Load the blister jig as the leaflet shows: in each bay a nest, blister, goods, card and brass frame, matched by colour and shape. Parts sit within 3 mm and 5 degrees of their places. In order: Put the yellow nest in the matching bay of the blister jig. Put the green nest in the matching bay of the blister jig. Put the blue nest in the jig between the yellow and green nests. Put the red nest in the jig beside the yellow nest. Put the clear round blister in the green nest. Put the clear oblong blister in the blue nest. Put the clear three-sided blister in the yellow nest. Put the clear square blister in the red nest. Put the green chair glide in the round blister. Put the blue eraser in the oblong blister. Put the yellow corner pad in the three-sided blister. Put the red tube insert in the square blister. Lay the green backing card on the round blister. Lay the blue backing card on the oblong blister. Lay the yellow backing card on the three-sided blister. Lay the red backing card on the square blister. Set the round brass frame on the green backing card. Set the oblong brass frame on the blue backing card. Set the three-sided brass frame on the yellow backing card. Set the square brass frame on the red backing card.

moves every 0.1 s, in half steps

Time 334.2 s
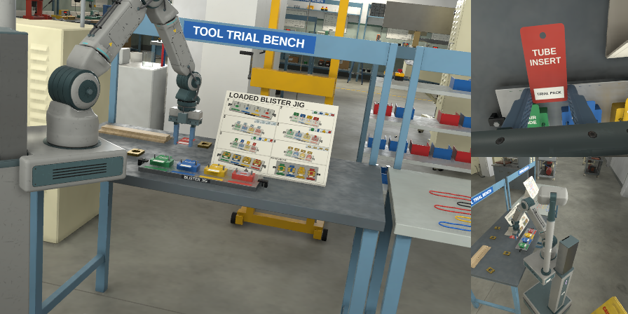C515 R470626735500600500597500477045e432497698

R594498414
R597498417
R599500419
R600502422
R602504423
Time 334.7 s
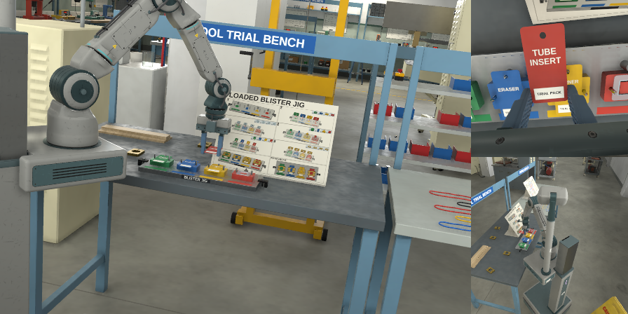C515 R496626713500600500597500477045e447500686

R600506422
R595512424
R585516433
R561522452
R536526473
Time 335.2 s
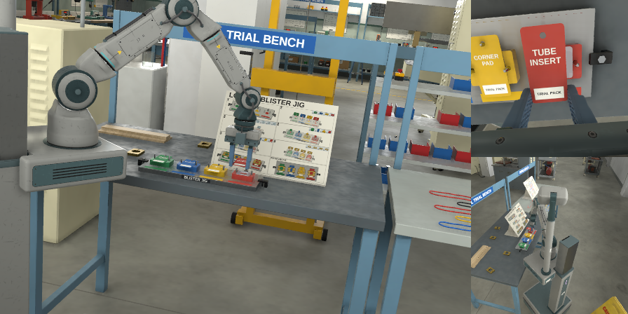C515 R519630694499600500597501477045e461508676

R514518490
hold
hold
hold
R500502500500502500500
